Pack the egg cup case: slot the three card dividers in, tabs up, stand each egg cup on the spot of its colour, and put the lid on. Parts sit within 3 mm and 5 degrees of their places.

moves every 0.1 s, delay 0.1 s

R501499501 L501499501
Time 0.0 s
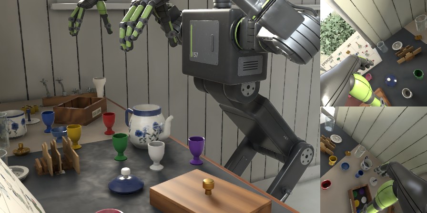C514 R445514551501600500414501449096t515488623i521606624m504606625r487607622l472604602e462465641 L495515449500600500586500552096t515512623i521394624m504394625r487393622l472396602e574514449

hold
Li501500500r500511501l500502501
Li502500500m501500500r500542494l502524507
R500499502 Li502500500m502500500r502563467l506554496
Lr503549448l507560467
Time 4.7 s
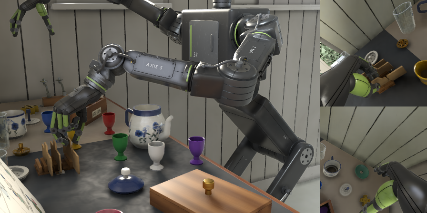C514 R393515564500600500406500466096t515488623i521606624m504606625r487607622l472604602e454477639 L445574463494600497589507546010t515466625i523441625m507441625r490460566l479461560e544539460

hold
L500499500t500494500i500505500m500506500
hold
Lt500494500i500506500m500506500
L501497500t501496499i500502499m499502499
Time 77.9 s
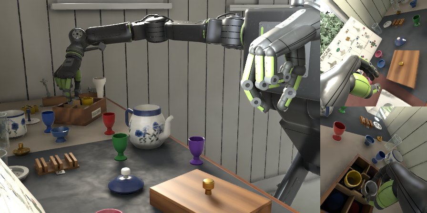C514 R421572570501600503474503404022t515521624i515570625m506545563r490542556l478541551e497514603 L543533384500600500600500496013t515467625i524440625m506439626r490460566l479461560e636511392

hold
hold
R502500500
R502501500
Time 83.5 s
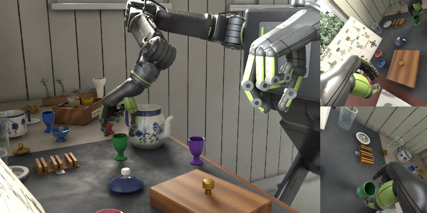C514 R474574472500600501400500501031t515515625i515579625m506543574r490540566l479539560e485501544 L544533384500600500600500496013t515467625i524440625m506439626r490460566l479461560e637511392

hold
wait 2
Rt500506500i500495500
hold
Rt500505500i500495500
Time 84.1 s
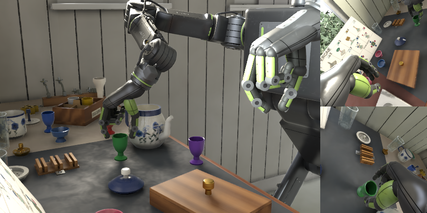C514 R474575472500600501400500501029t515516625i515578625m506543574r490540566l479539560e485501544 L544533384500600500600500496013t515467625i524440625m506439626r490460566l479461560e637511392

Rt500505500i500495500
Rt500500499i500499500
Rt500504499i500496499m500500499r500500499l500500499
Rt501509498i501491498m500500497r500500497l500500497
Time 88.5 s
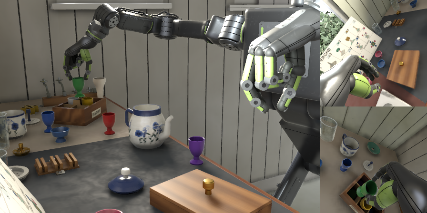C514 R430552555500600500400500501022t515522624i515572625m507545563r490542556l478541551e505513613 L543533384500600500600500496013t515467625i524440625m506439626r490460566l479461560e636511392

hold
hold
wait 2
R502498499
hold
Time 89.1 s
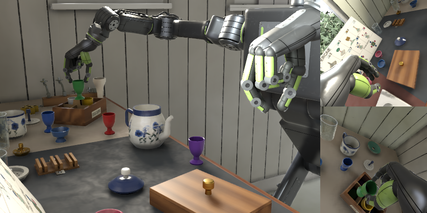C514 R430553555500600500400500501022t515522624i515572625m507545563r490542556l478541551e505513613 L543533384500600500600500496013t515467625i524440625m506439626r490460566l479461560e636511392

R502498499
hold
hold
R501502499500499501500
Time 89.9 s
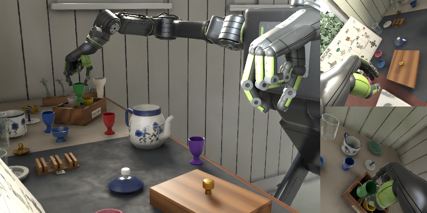C514 R430557554498600500400498500022t515522624i515572625m507545563r490542556l478541551e505514613 L543533384500600500600500496013t515467625i524440625m506439626r490460566l479461560e636511392

R501526500
R501521500
R501515500
R501509500
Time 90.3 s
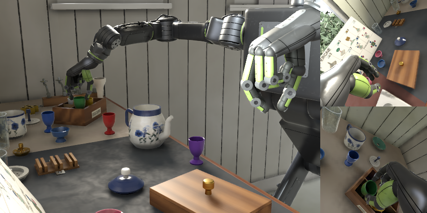C514 R430569554498600500400498500022t515522624i515572625m507545563r490542556l478541551e506515613 L543533384500600500600500496013t515467625i524440625m506439626r490460566l479461560e636511392

R501505500
hold
hold
Rt501506500i500494499r500501500
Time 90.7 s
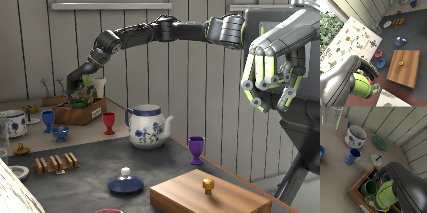C514 R430572554498600500400498500022t515522624i515572625m507545563r490542556l478541551e505515613 L544533384500600500600500496013t515467625i524440625m506439626r490460566l479461560e636511392

R501499500t500502500i500498500
Rt500499500i500501500r500499500
R501497501t500497500i500503500r500499500
R501490501i500503500
R503481498
R512480489500498500500m500499505r500498502l500499503
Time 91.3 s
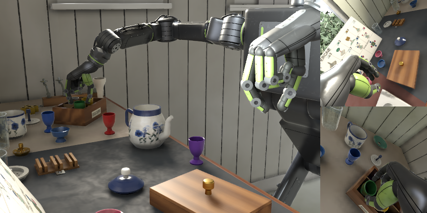C514 R430570554498600500400498500027t515519624i515575626m507545563r490542556l478541551e505515613 L543533384500600500600500496013t515467625i524440625m506439626r490460566l479461560e636511392

R521483479500495500500t500499500m500499506r500499506
R529488470500492500500m500500506r500499506l501498506
R533493465500490499500m500500506l500500504
R534495464500490499500m500499505r500500502l500500503
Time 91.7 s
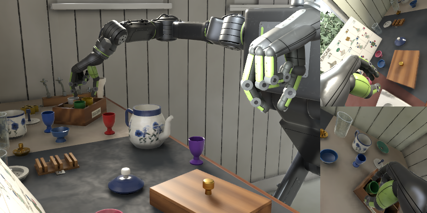C514 R438564546498600500400498493027t515518624i515576626m507544568r490540561l478540555e505515613 L543533384500600500600500496013t515467625i524440625m506439626r490460566l479461560e636511392

R534495464500490499500r500500502l500500502
R534496465500490499500m500500502r500500502
R531498468500492499500r500500502
R522506478500495499500r500500502l501500501e492492489
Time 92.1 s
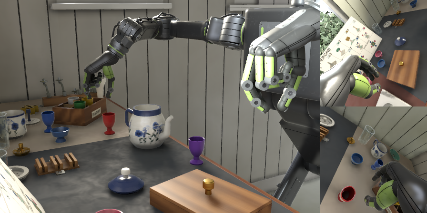C514 R453562530499600500402500478027t515518624i515576626m507543574r490540564l478540558e502513609 L543533384500600500600500496013t515467625i524440625m506439626r490460566l479461560e636511392

R511513489e494497492
R505509496e498500498
R502504500500500500500
hold
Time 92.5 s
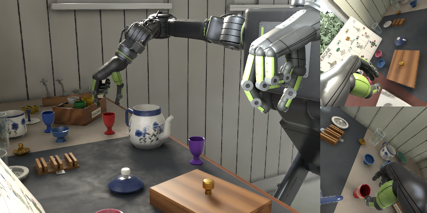C514 R459566524501600500403501474027t515518624i515576626m507544574r490540566l479540559e499512606 L544533384500600500600500496013t515467625i524440625m506439626r490460566l479461560e636511392

hold
hold
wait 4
R501507501t500497500i500503500
R502514501500501500500
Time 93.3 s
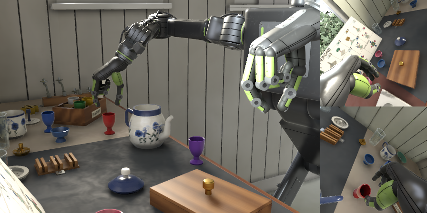C514 R459566524500600500403500474027t515518624i515576626m507544574r490540566l479540559e499511606 L544533384500600500600500496013t515467625i524440625m506439626r490460566l479461560e636511392

R502515501
R502513501
R501510500
R501507500
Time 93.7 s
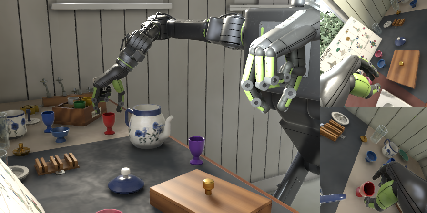C514 R459572524500600501403500475031t515515624i515579626m507544574r490540566l479540559e499513606 L544533384500600500600500496013t515467625i524440625m506439626r490460566l479461560e636511392

R500503500
hold
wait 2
Rt500506500i500495500
hold
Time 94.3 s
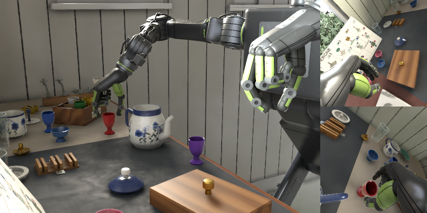C514 R459575524500600500403500475032t515515624i515579626m507544574r490540566l479540559e499513605 L544533384500600500600500496013t515467625i524440625m506439626r490460566l479461560e636511392

Rt500505500i500494500
Rt500504500i500494500
Rt500504500i500494500
Rt500501500i500497500
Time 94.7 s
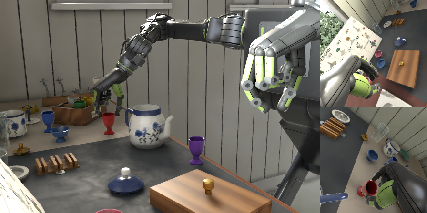C514 R459575524500600500403500475023t515521624i515573626m507544574r490540566l479540559e499513605 L544533384500600500600500496013t515467625i524440625m506439626r490460566l479461560e636511392

Rt501505499i501494499m500500499r500500499l500500499
Rt501509498i501491498m500500497r500500497l500500497
R501497501
R501493501t500510498i501490498m500500497r500500497l501500498
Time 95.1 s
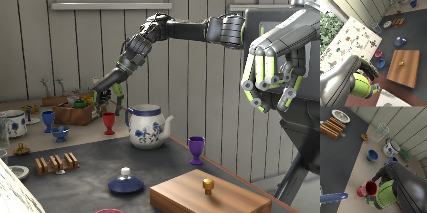C514 R459575524500600500403500475021t515521624i515571626m507544573r490540565l479540558e499513605 L544533384500600500600500496013t515467625i524440625m506439626r490460566l479461560e636511392

R501487500m500500497r500500497l501500498
R501482500m500500497l500500498
R501480500m500500497r500500497l500500498
R501481501
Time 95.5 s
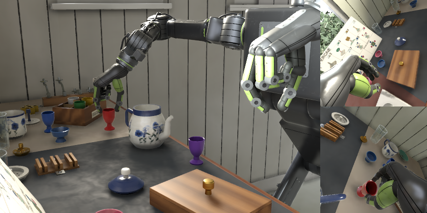C514 R459570524500600500403500475021t515522624i515571626m507544569r491540561l479540555e499512606 L544533384500600500600500496013t515467625i524440625m506439626r490460566l479461560e636511392

R501486500m500500497r500501497l500501498
R501493500
Rm500500497l500501498
Rr499501498
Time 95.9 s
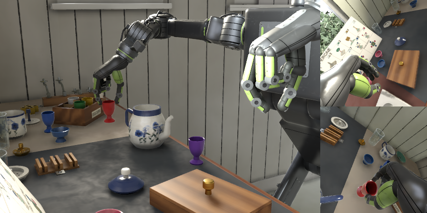C514 R460565524500600500403500475021t515522624i515571626m507544565r491541558l479541553e499512606 L544533384500600500600500496013t515467625i524440625m506439626r490460566l479461560e636511392

hold
R498495506500501500500m500501499r499501499l500501499
R492487515500503500500
R488481524500508500500
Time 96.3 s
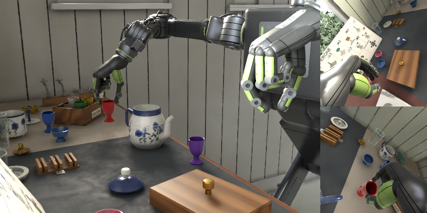C514 R459564525500600501403500475021t515522624i515571626m507544563r490542556l478541551e500512607 L544533384500600500600500496013t515467625i524440625m506439626r490460566l479461560e636511392

R485480529500513500500
R483481532500516500500
R483483533500517500500
R482485533500518501500
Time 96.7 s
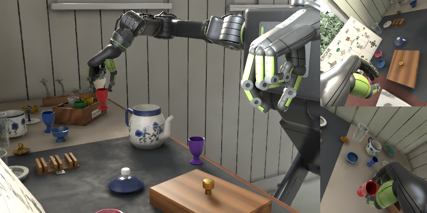C514 R452556537501600500400501492021t515522624i515571626m507545563r490542556l478542551e503513611 L544533384500600500600500496013t515467625i524440625m506439626r490460566l479461560e636511392

R482488534500518501500
R482490535500517500500
R481493535501517500500
R481495535501517500500
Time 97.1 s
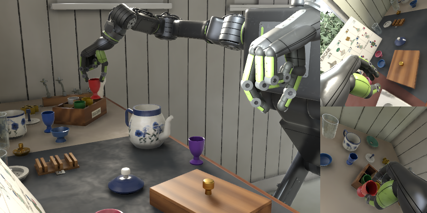C514 R444551551500600500402500519021t515522624i515571626m507545563r490542556l478542551e506514613 L543533384500600500600500496013t515467625i524440625m506439626r490460566l479461560e636511392

R481497536500517500500
R481497536500517501500
R481497535501517501500
R481497535501516500500
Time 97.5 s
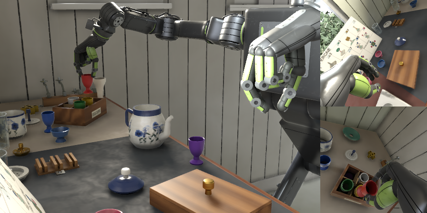C514 R434550567500600500410500543021t515522624i515571626m507545563r490542556l478542551e506514614 L543533384500600500600500496013t515467625i524440625m506439626r490460566l479461560e636511392

R481497536500514500500
R484501530500509501500
R491509518501504501500
R497511509
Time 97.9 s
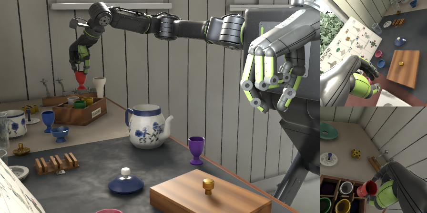C514 R426550581500600500420500560021t515522624i515571626m507545563r490542556l478542551e506514613 L543533384500600500600500496013t515467625i524440625m506439626r490460566l479461560e636511392

R500505503
hold
hold
hold
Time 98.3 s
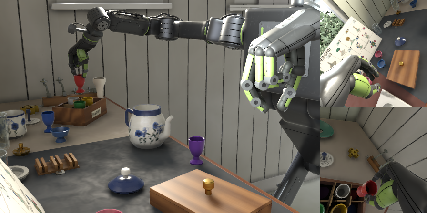C514 R424553584500600501421499561021t515522624i515571626m507545563r490542556l478542551e506514614 L543533384500600500600500496013t515467625i524440625m506439626r490460566l479461560e636511392

hold
hold
R502498499
hold
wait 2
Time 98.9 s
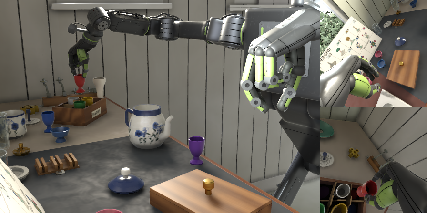C514 R425553583500600501421499561021t515522624i515571626m507545563r490542556l478542551e506514614 L543533384500600500600500496013t515467625i524440625m506439626r490460566l479461560e636511392

R501501500
R501506501499500500500
R501516501
R501524501
R501527500
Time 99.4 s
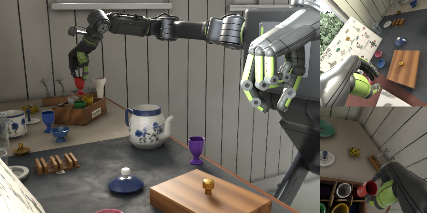C514 R425557583500600500421500561021t515522624i515571626m507545563r490542556l478542551e506515614 L543533384500600500600500496013t515467625i524440625m506439626r490460566l479461560e636511392

R501527500
R501521500
R501514500
R501508499
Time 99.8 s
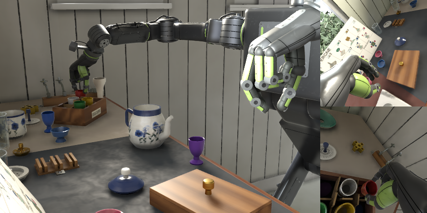C514 R425568584500600500421500561021t515522624i515571626m507545563r490542556l478542551e507516614 L543533384500600500600500496013t515467625i524440625m506439626r490460566l479461560e636511392

R502505500
R502502500
hold
hold
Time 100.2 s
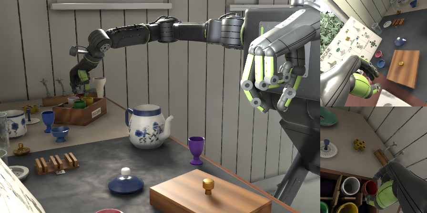C514 R425572583500600500421500561021t515522624i515571626m507545563r490542556l478542551e506516614 L543533384500600500600500496013t515467625i524440625m506439626r490460566l479461560e636511392

R501499500t500507499i501492498r500501500
R501498500t500502500i500497500
Rt500499500i500501500r500499500
R501497500t500497500i500503500r500499500
R501488500t500496500i500504500
R502478499
R510470490t500499500i500503500m500499504r500499502l500499503
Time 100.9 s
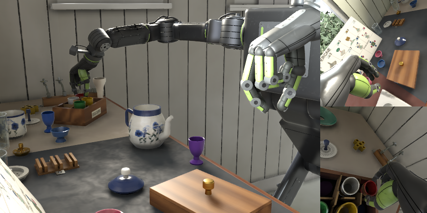C514 R424570583500600500421500561026t515518624i515574626m507545563r490541556l478542551e507516614 L543533384500600500600500496013t515467625i524440625m506439626r490460566l479461560e636511392

R518467479500499500500i500501500m500499506r500499506
R525469470500498500500m500500506r500500505l501498506
R529474465500497500500m500500506r500500503l500499503
R532480462500496500500m500500505r500500502l500500503
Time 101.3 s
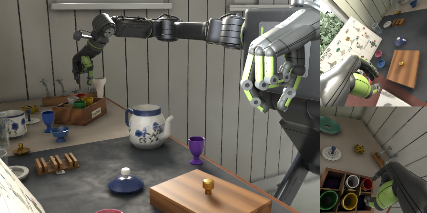C514 R431558576500600500420500560028t515517624i515576626m507544569r490540561l478540555e507515614 L543533384500600500600500496013t515467625i524440625m506439626r490460566l479461560e636511392

R533486460500496499500r500500502l500500502
R533491460500496499500r500500502
R533495459500495499500r500500502
R534498459500495500500m499500501r500500502l501500501e486491484 Le500500501
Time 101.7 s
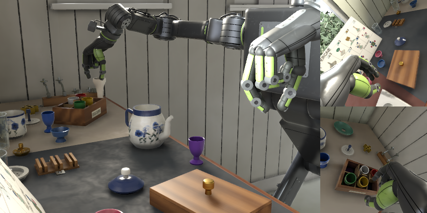C514 R445551559500600500417500555028t515517624i515576626m507544573r490541564l478540558e504514611 L543533384500600500600500496013t515467625i524440625m506439626r490460566l479461560e636511392

R534499458500496500500r500500502e485489482
R534499459500496499500
R534499459500496499500l500499501
R533499459500496499500
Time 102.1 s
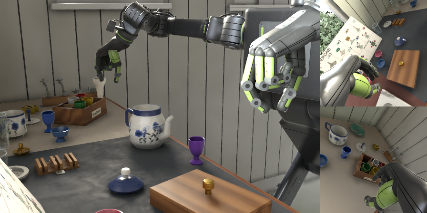C514 R460551541500600501413499550028t515517624i515576626m506544574r490540566l479540559e497510603 L544533384500600500600500496013t515467625i524440625m506439626r490460566l479461560e636512392

R533499459500496499500e481486465
R534499459500495500500e484477462
R534498459499495500500e489467458
R534499459499496499500e493463453
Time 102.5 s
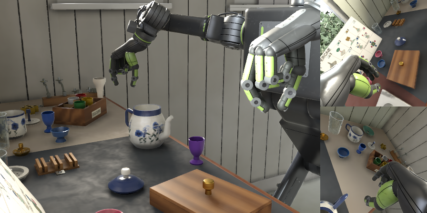C514 R474551523500600501410499544028t515517624i515576626m506544574r490540566l479539560e489503587 L543533384500600500600500496013t515467625i524440625m506439626r490460566l479461560e636511392

R533498459500496499500e497462450
R533499460500495500500e503461447
R533499460500495500500e508464446
R533499460499496499500e513468446
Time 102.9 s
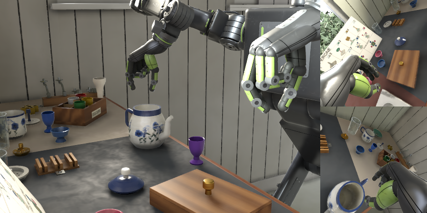C514 R489551505500600501407500538028t515517624i515576626m506544574r490540566l479539560e488487565 L544533384500600500600500496013t515467625i524440625m506439626r490460566l479461560e636511392

R533499460499496499500e514479447
R533500460499496500500e513490448
R533503460500496499500e513498448
R533506461500496499500
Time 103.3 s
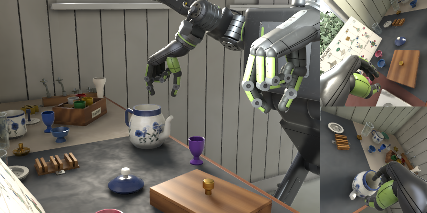C514 R503551487500600501405500532028t515517624i515576626m506544574r490540566l479539560e494477542 L544533384500600500600500496013t515467625i524440625m506439626r490460566l479461560e636512392

R532510462499496500500
R530517465499496500500
R525523469
R517525480
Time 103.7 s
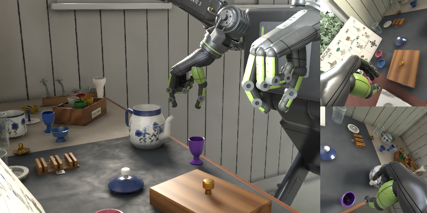C514 R517556470500600501404500527028t515517624i515576626m506544574r490540566l479539560e501479520 L544533384500600500600500496013t515467625i524440625m506439626r490460566l479461560e636511392

R508523491
R503514498
hold
hold
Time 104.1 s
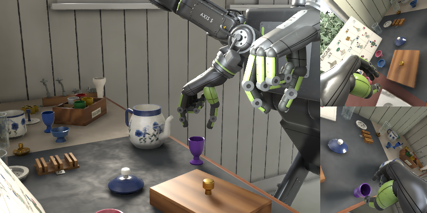C514 R523566464500600501404500526028t515517624i515576626m506544574r490540566l479539560e504486511 L544533384500600500600500496013t515467625i524440625m506439626r490460566l479461560e636511392

R500499501
hold
hold
R499500502
R498500503
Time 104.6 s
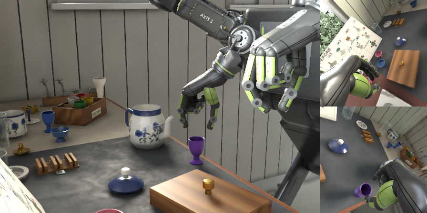C514 R522566464500600500404500526028t515517624i515576626m506544574r490540566l479539560e504486511 L544533384500600500600500496013t515467625i524440625m506439626r490460566l479461560e636511392

hold
hold
hold
R501506502t500497500i500502500e502501497
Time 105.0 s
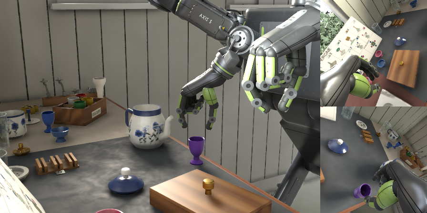C514 R522566464500600500404500526028t515517624i515576626m506544574r490540566l479539560e504486512 L544533384500600500600500496013t515467625i524440625m506439626r490460566l479461560e636511392

R501514503
R501515502t500498500
R500513501
R500510501
